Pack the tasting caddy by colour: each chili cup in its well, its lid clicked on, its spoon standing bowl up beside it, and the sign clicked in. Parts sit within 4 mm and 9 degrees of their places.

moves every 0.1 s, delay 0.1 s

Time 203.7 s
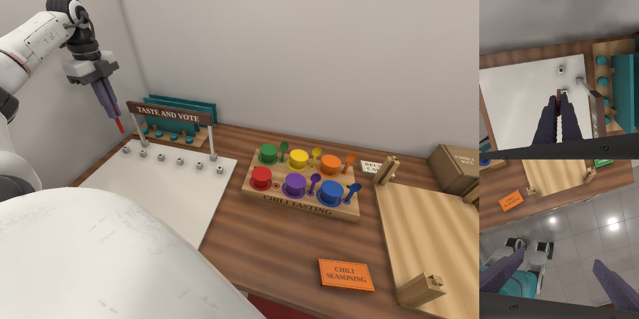C543 R585539228500600500574500433128e601495158 L403586393499600501528499596008e399537321 E543542

L548500469
L550501472
L551501475
L552501477
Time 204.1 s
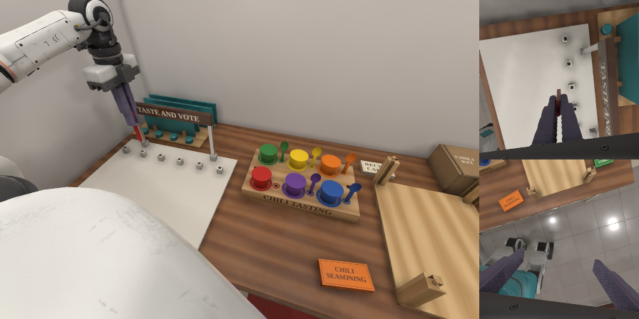C543 R585538228500600500574500433128e601495158 L427585379499600501528499596008e393535314 E543542

L553501477
L553501478
L553501480
L553501481
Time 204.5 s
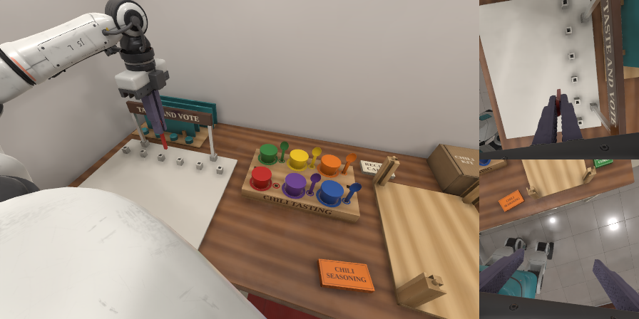C543 R585538228500600500574500433128e601495158 L450586370499600501528499596008e397536319 E543542

L553501481
Re500500500 L552500481e526503521
L552500482e529501522
L553499484
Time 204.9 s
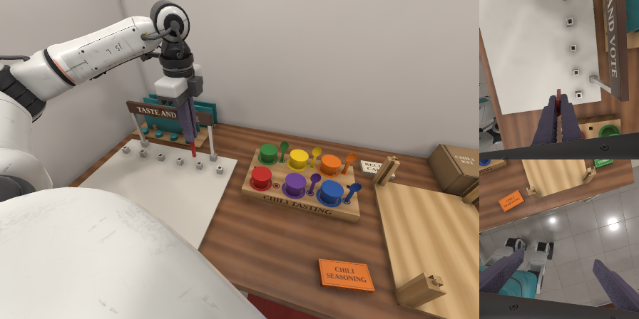C543 R585539228500600500574500433128e601495158 L473586362499600501528500596008e409538329 E543542

L553501484
L553500486
L554500487
L555500489
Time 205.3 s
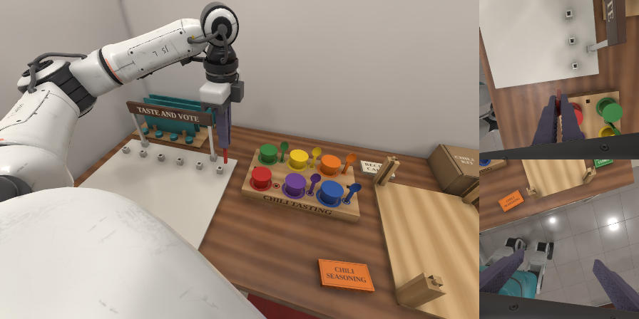C543 R585539228500600500574500433128e601495158 L497586355499600500528500596008e427540338 E543542

L555501492e549498513
L554505495e547493509
L551511497e542495505
L541526499e534503502
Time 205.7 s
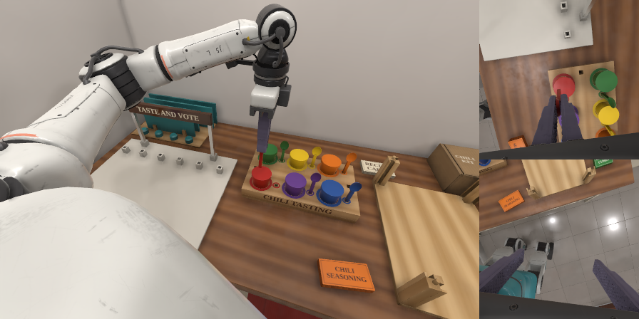C543 R585538228500600500574500433128e601494158 L520588353499600500528500596008e449538342 E543542

L528539500
L514537500
L505528500
L501515500
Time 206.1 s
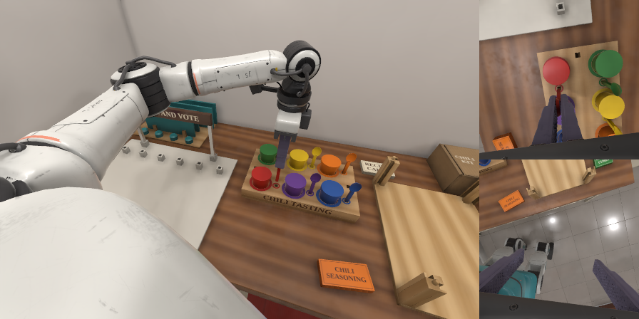C543 R585538228500600500574500433128e601495158 L529603352499600500528500596008e455543342 E543542

hold
hold
L499500500
hold
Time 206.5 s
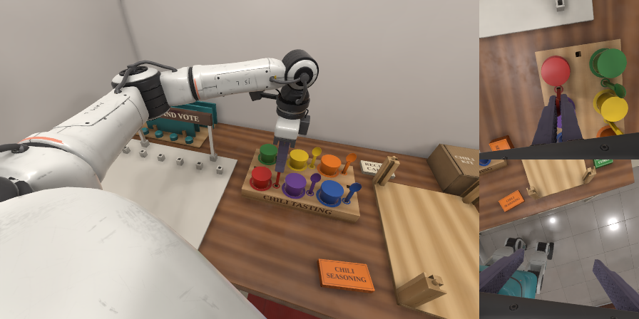C543 R585538228500600500574500433128e601495158 L528604352500600500528500596008e454544342 E543542

hold
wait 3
L499502500
L499504500
L500506500
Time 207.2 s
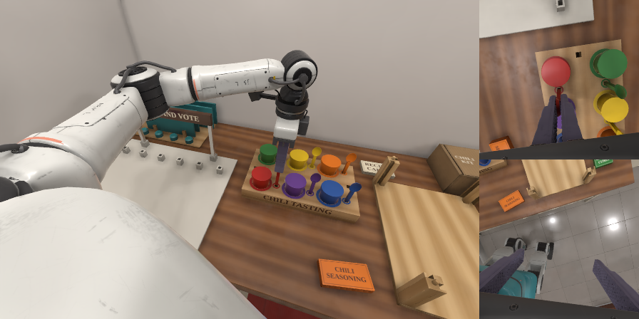C543 R585538228500600500574500433128e601495158 L528605352500600500528500596008e454544342 E543542

L500507500
L500511500
L500514500
L500514500
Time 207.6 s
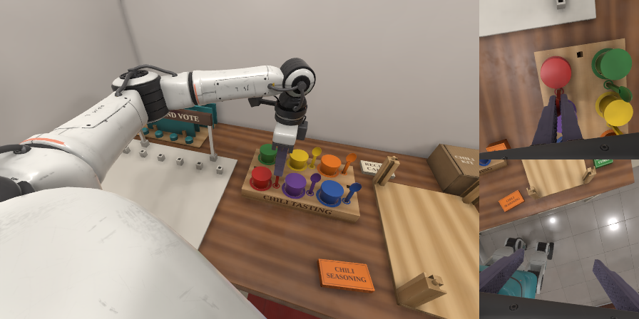C543 R585538228500600500574500433128e601495158 L528608352500600500528500596008e454546342 E543542

L500511500
L500506500
hold
hold
hold
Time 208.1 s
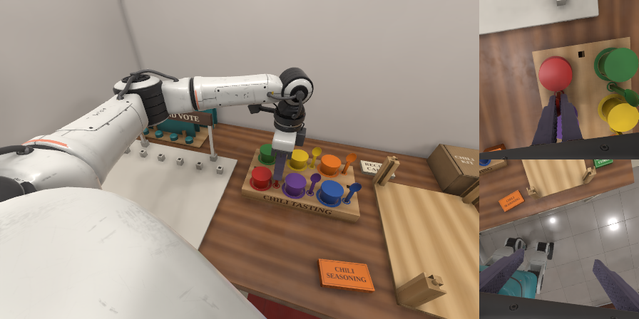C543 R585538228500600500574500433128e601495158 L528612352500600500528500596008e454547342 E543542

L500501500500500500516
hold
hold
hold
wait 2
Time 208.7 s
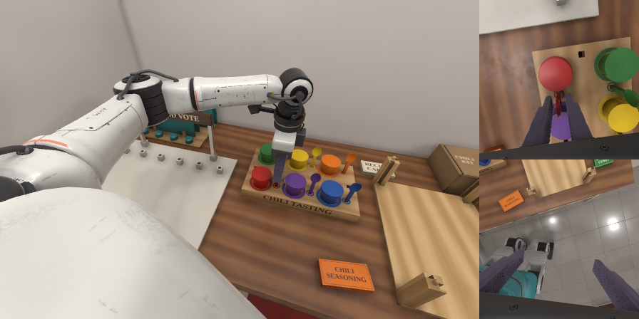C543 R585538228500600500574500433128e601495158 L528612352500600500528500596024e454547342 E543542

hold
hold
L500490500
L499478500
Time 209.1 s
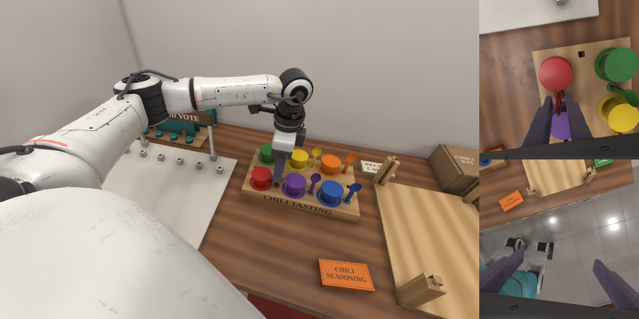C543 R585538228500600500574500433128e601495158 L528612352500600500528500596024e454547342 E543542

L493469498
L483467495500500500506
L468475490
L454486487
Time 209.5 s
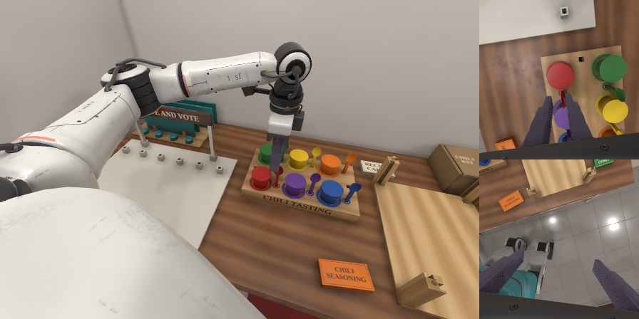C543 R585538228500600500574500433128e601495158 L523599351500600501528499596024e450543342 E543542

L448490489
L447490493
L447490501
L447489510
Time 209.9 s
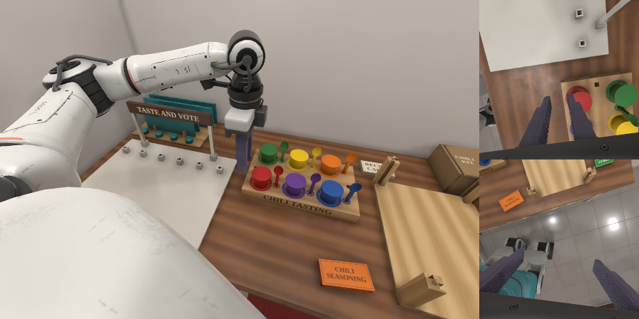C543 R585538228500600500574500433128e601495158 L498593347501600501528499596030e424540337 E543542

L449488517
L451488520
L452488524
L453488526
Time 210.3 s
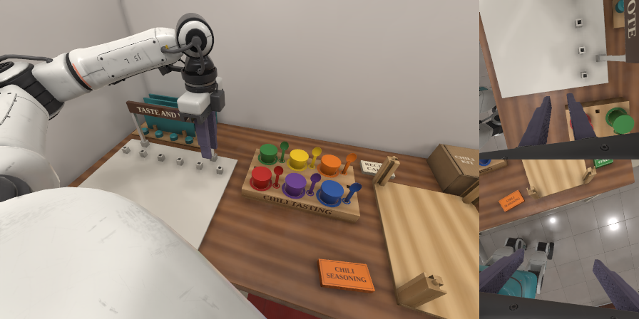C543 R585538228500600500574500433128e601495158 L478589354501600501528499596030e411539330 E543542

L454488528
L456487530
L459487533
L463488537500500501500
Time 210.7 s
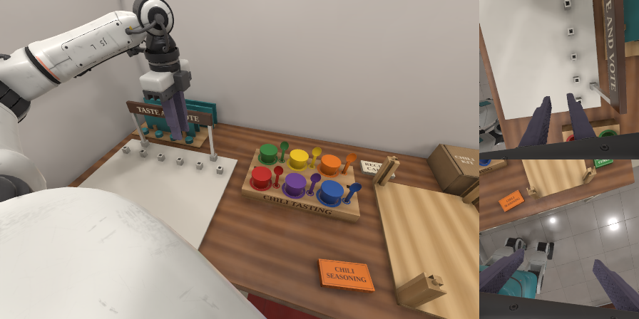C543 R585538228500600500574500433128e601495158 L458583367501600500528500596030e402537323 E543542

L469490543
L476491548
Re500500499 L483491551e528496521
L487492549e533493522
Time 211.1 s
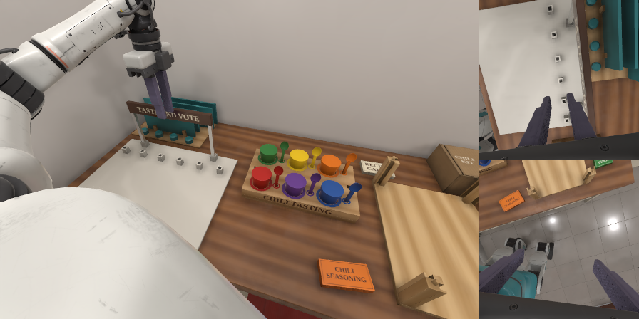C543 R585538228500600500574500433128e601495158 L445578386501600499528501596030e405537326 E543542

L491496537e527494516
L495502523
L498502512
hold
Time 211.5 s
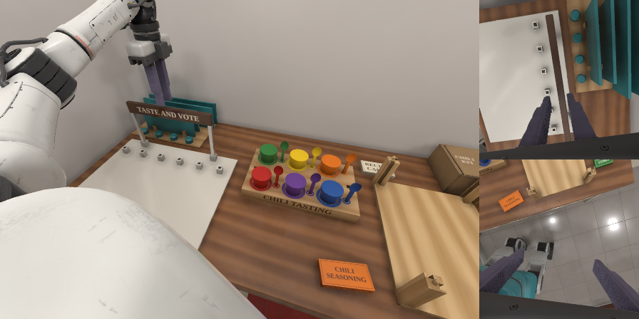C543 R585538228500600500574500433128e601495158 L441577400500600499528501596030e417535333 E543542

hold
hold
L499507501
L499514501
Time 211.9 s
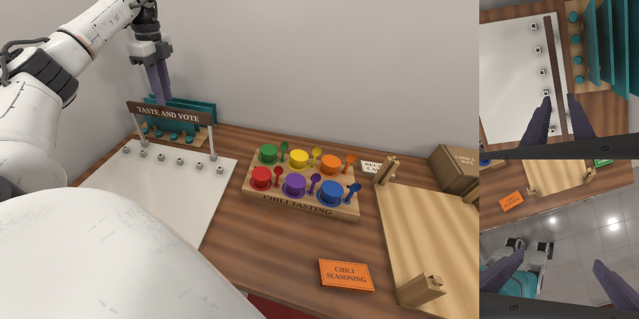C543 R585538228500600500574500433128e601495158 L442578400500600500528500596030e417535334 E543542

L499520500
L500523500
L500521500
L500517500
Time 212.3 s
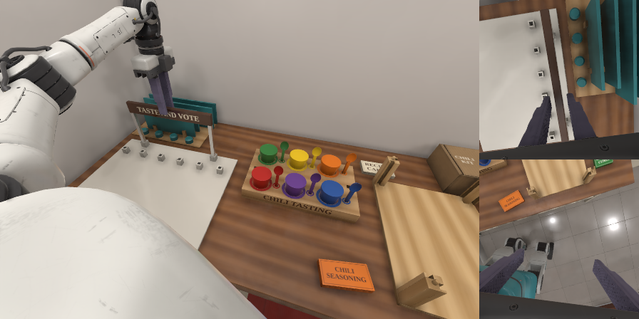C543 R585538228500600500574500433128e601495158 L441587401499600500528500596030e415537333 E543542

L500511500
L500506500
L500502500
hold
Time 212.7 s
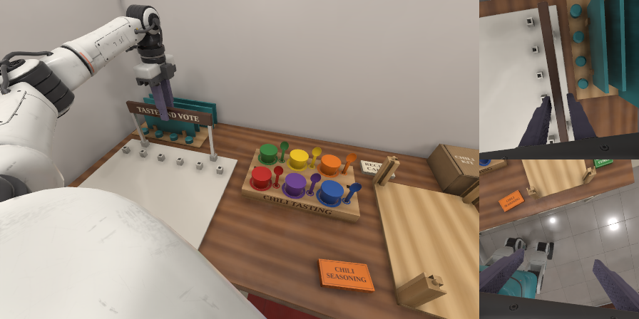C543 R585538228500600500574500433128e601495158 L441591401499600500528500596030e414538332 E543542

L501500500500500500478
hold
L500501500
hold
hold
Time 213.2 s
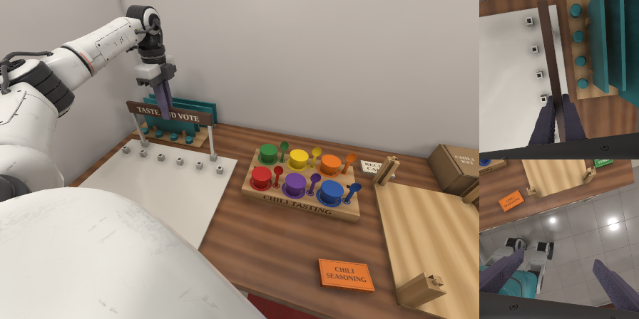C543 R585538228500600500574500433128e601495158 L441591401500600500528500596014e414538332 E543542

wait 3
L500491500
L500479500
L503465499
L507455497
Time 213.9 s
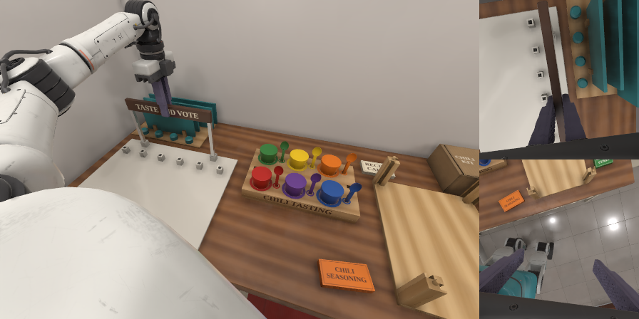C543 R585538228500600500574500433128e601494158 L441587400500600500528500596014e415537332 E543542

L519454493
L531460489e515482506
L541471485e513482504
L548481482e513485504
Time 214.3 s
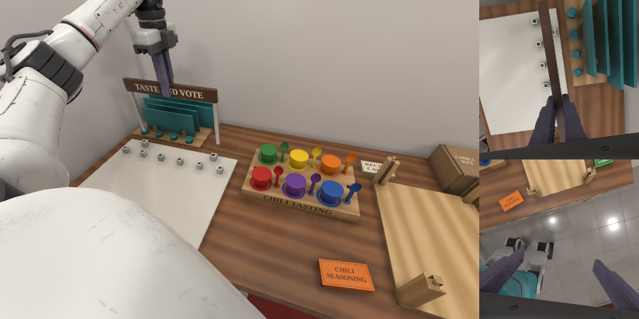C543 R585539228500600500574500433128e601495158 L451567397499600500528500596014e422530335 E543542

L550490481e515492505
L552495481e517493505
L552499481e519491505
L552499481e520488504
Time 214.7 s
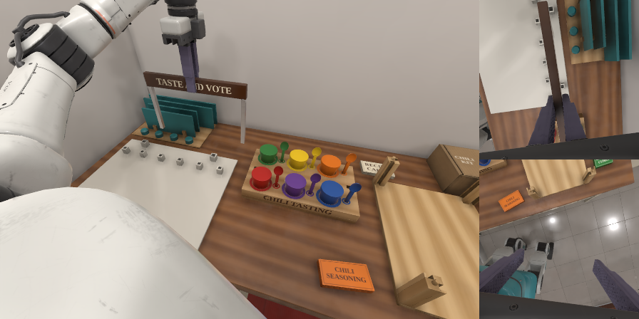C543 R585539228500600500574500433128e601495158 L471564390499600500528500596014e427527337 E543542

L552499481e523490504
L552499481e528492505
L552500481e529489503
L552500481e532488502
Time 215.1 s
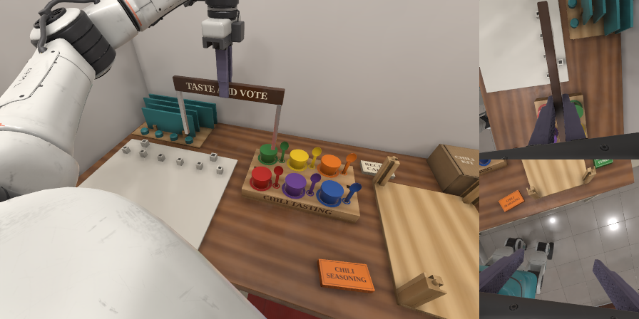C543 R585539228500600500574500433128e601494158 L497563380499600500528500596014e441521339 E543542

L552498481
L552499481
L552501481
L552502481
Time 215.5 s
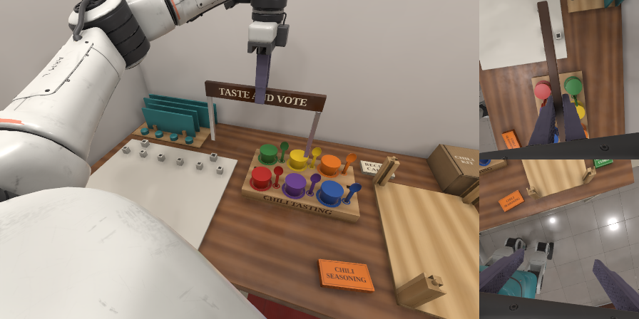C543 R585539228500600500574500433128e601495158 L517564373499600500528500596014e454519340 E543542

L551507481
L548514482
L541525485
L533533488
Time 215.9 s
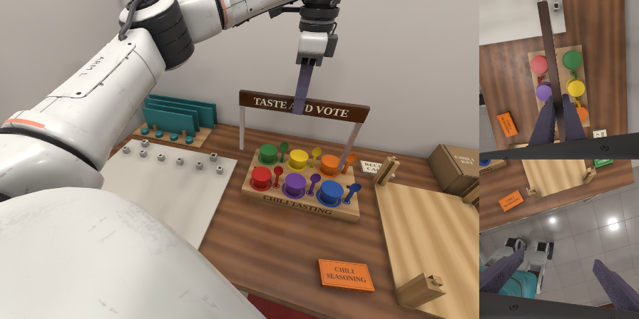C543 R585539228500600500574500433128e601495158 L541568364499600500528500596014e476520337 E543542

L519532494
L507525498
L501513499
L499503500
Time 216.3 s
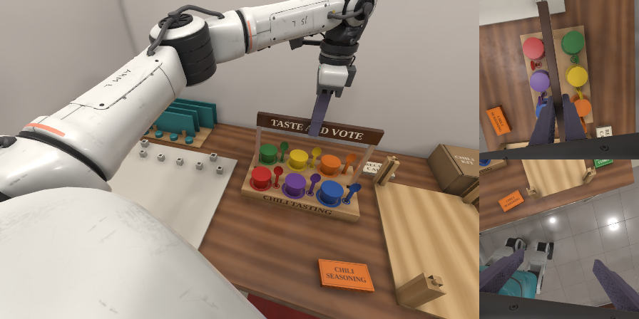C543 R585539228500600500574500433128e601495158 L549581362499600500528500596014e479525336 E543542

hold
hold
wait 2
L500501500
L500503500
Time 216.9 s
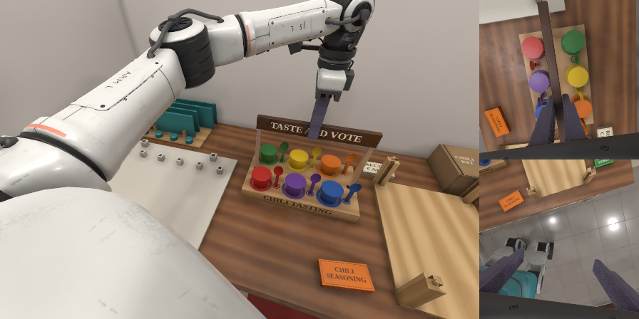C543 R585539228500600500574500433128e601495158 L548582362500600500528500596014e479525337 E543542

L499505500
L499505500
L500505500
L500506499
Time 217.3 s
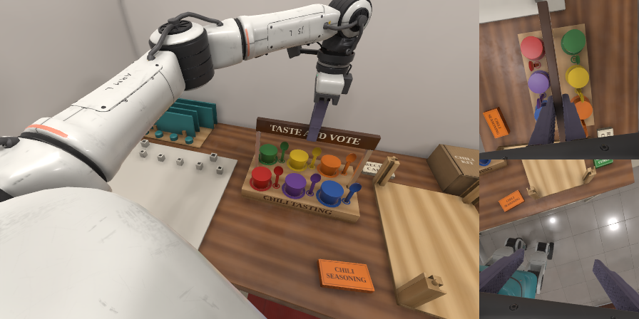C543 R585539228500600500574500433128e601495158 L548584362500600500528500596014e478526337 E543542

hold
L500506500
hold
hold
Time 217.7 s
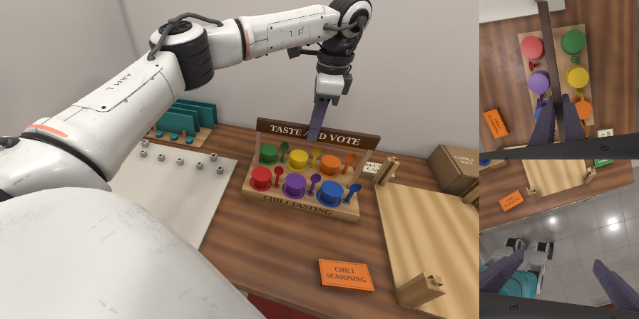C543 R585539228500600500574500433128e601495158 L548584362500600500528500596014e478526337 E543542

L500502500
L500498500
L500494500
L500490499
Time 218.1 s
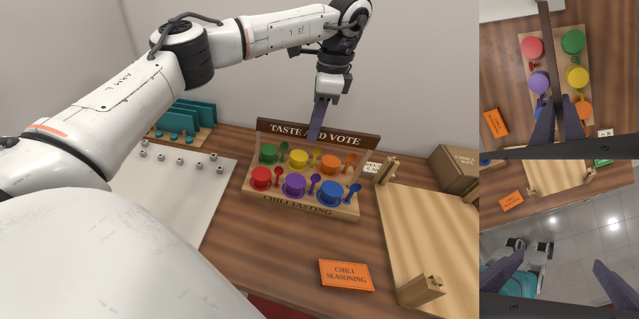C543 R585539228500600500574500433128e601495158 L548583362499600500528500596014e478526337 E543542

hold
L500497500
hold
hold
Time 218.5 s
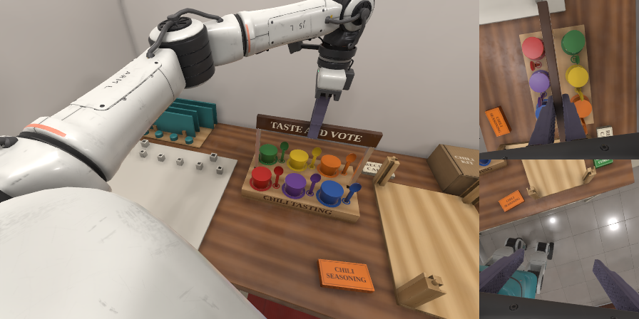C543 R585539228500600500574500433128e601495158 L548581362500600500528500596014e479525337 E543542

hold
L499502500
L498505501
L499506501
